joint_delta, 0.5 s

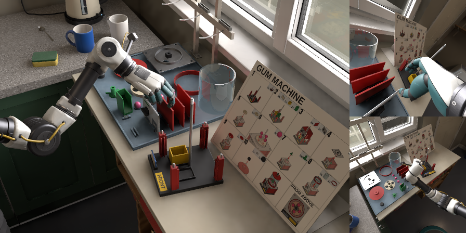R joints 43 22 80 -28 -97 67, 548 -515 152, 19 -20 -96, 8 -97 22, 54, tips 15 13 124, 24 81 125, 6 81 125, -10 40 66, -21 39 59. Torso joints 362. Base. Camera -272 -1088 969, 63 40 -66, 54 -84 0

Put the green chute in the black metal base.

R418455680600602289501t500500500i500500500m500501500r500500500l500500499 B500500500
